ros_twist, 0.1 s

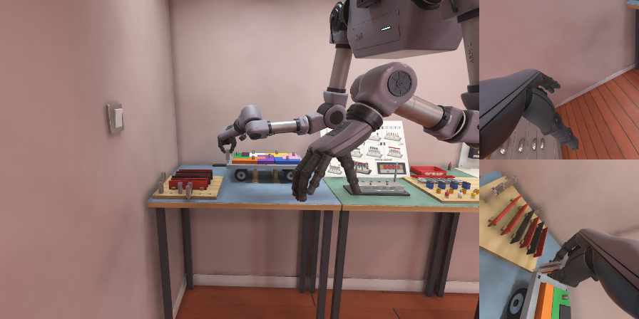R 447 -434 148, -10 -49 -87, 89 -43 14, 2, tips 14 34 124, 21 59 125, 5 45 63, -12 42 56, -28 40 51. L 340 301 222, -1 9 -100, -100 4 2, 96, tips 15 12 123, 26 -105 124, 5 -106 125, -16 -106 122, -40 -102 103. Base. Camera 590 784 415, -15 -96 -24, -99 16 0

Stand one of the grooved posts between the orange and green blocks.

right_twist: {linear: {x: -0.033, y: -0.100, z: -0.015}, angular: {x: 0.00, y: -0.04, z: 0.00}}
right_gripper: {position: 0.000}
right_thumb: {thumb_x: 0.014, thumb_y: 0.003, thumb_z: -0.007}
right_index: {index_x: 0.000, index_y: 0.000, index_z: 0.000}
right_middle: {middle_x: 0.000, middle_y: 0.000, middle_z: 0.000}
right_ring: {ring_x: -0.001, ring_y: 0.010, ring_z: 0.001}
right_little: {little_x: 0.000, little_y: 0.000, little_z: 0.000}
left_twist: {linear: {x: 0.000, y: 0.000, z: 0.000}, angular: {x: 0.00, y: 0.00, z: 0.00}}
left_gripper: {position: 0.096}
left_thumb: {thumb_x: 0.000, thumb_y: 0.000, thumb_z: 0.000}
left_index: {index_x: 0.000, index_y: 0.000, index_z: 0.000}
left_middle: {middle_x: 0.000, middle_y: 0.000, middle_z: 0.000}
left_ring: {ring_x: 0.000, ring_y: 0.000, ring_z: 0.000}
left_little: {little_x: 0.000, little_y: 0.000, little_z: 0.000}
cmd_vel: {linear: {x: 0.000, y: 0.000}, angular: {z: 0.00}}
